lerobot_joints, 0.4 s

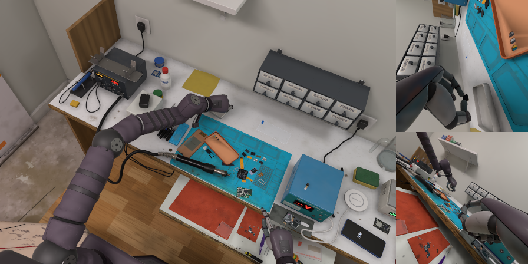R joints -68 -64 -97 139 -70 2 -27, 492 -333 811, 50 30 -81, 70 41 58, 0, tips 35 89 106, 29 117 140, 6 32 67, -9 29 61, -21 30 56. L joints 7 70 16 56 -147 -6 46, 917 62 843, 70 19 -69, -33 94 -8, 1, tips 17 -29 121, 17 -54 123, 7 -36 70, -9 -34 62, -22 -34 55. Torso joints 440. Camera 75 -186 1932, 51 21 -84, 46 -89 6
{"right_j1.pos": -68.0, "right_j2.pos": -63.6, "right_j3.pos": -97.1, "right_j4.pos": 139.5, "right_j5.pos": -69.9, "right_j6.pos": 2.3, "right_j7.pos": -26.5, "right_grip.pos": 0, "right_thumb_x.pos": 34.7, "right_thumb_y.pos": 89.0, "right_thumb_z.pos": 105.6, "right_index_x.pos": 29.3, "right_index_y.pos": 117.4, "right_index_z.pos": 140.2, "right_middle_x.pos": 5.6, "right_middle_y.pos": 31.6, "right_middle_z.pos": 67.0, "right_ring_x.pos": -8.5, "right_ring_y.pos": 28.9, "right_ring_z.pos": 61.1, "right_little_x.pos": -21.0, "right_little_y.pos": 30.1, "right_little_z.pos": 55.9, "left_j1.pos": 6.5, "left_j2.pos": 70.1, "left_j3.pos": 16.4, "left_j4.pos": 56.0, "left_j5.pos": -146.9, "left_j6.pos": -6.5, "left_j7.pos": 46.0, "left_grip.pos": 1, "left_thumb_x.pos": 16.6, "left_thumb_y.pos": -29.4, "left_thumb_z.pos": 120.7, "left_index_x.pos": 16.6, "left_index_y.pos": -54.3, "left_index_z.pos": 123.0, "left_middle_x.pos": 7.0, "left_middle_y.pos": -36.4, "left_middle_z.pos": 69.8, "left_ring_x.pos": -8.7, "left_ring_y.pos": -34.3, "left_ring_z.pos": 61.9, "left_little_x.pos": -22.3, "left_little_y.pos": -33.8, "left_little_z.pos": 55.5, "t1.pos": 440.0}

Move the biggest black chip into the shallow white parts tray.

{"right_j1.pos": -67.9, "right_j2.pos": -63.8, "right_j3.pos": -97.0, "right_j4.pos": 139.5, "right_j5.pos": -70.0, "right_j6.pos": 2.4, "right_j7.pos": -26.5, "right_grip.pos": 0, "right_thumb_x.pos": 34.6, "right_thumb_y.pos": 89.4, "right_thumb_z.pos": 105.2, "right_index_x.pos": 29.4, "right_index_y.pos": 117.4, "right_index_z.pos": 140.2, "right_middle_x.pos": 5.7, "right_middle_y.pos": 31.4, "right_middle_z.pos": 67.2, "right_ring_x.pos": -8.5, "right_ring_y.pos": 28.9, "right_ring_z.pos": 61.0, "right_little_x.pos": -21.2, "right_little_y.pos": 30.1, "right_little_z.pos": 56.7, "left_j1.pos": 4.7, "left_j2.pos": 78.5, "left_j3.pos": 9.0, "left_j4.pos": 40.5, "left_j5.pos": -138.4, "left_j6.pos": -17.8, "left_j7.pos": 37.1, "left_grip.pos": 0, "left_thumb_x.pos": 16.6, "left_thumb_y.pos": -31.4, "left_thumb_z.pos": 119.7, "left_index_x.pos": 17.5, "left_index_y.pos": -51.3, "left_index_z.pos": 121.0, "left_middle_x.pos": 6.9, "left_middle_y.pos": -36.4, "left_middle_z.pos": 69.7, "left_ring_x.pos": -8.7, "left_ring_y.pos": -34.3, "left_ring_z.pos": 62.2, "left_little_x.pos": -22.3, "left_little_y.pos": -33.8, "left_little_z.pos": 55.8, "t1.pos": 440.3}
